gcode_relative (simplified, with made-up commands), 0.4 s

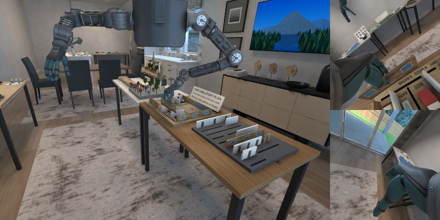R 390 -472 1207, 0 0 -100, 100 -1 0, 96, tips 15 -12 123, 21 106 124, 4 106 125, -13 107 122. L 45 66 964, 3 -5 -100, -44 90 -6, 3, tips 15 -37 125, 23 -56 125, 6 -55 126, -10 -43 56. Base. Camera 1227 17 1366, -93 2 -37, 1 100 2

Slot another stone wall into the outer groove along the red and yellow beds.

T2 G91 G1 X-0.8 Y-0.6 Z-2.6 A0.0 B0.0 C0.0 S0.0
